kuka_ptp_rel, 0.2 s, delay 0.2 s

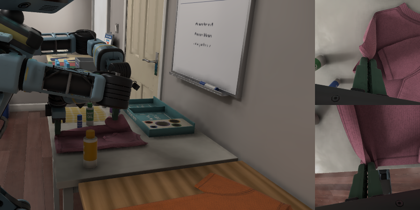R joints 107 6 -102 126 66 -73 123, 253 74 821, -2 26 -96, -1 -97 -26, 4. L joints 125 14 -108 95 -88 88 -101, 483 77 864, 0 25 -97, -1 -97 -25, 3. Torso joints 391. Base. Camera 188 -1066 1248, 38 89 -26, 93 -37 7

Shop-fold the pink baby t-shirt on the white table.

R: PTP_REL {A1 -0.58, A2 1.95, A3 -0.11, A4 1.65, A5 -1.92, A6 1.08, A7 0.22}
R: GRIP(6.3)
L: PTP_REL {A1 -0.43, A2 -3.47, A3 -0.17, A4 -3.20, A5 0.49, A6 1.61, A7 0.19}
L: GRIP(4.9)
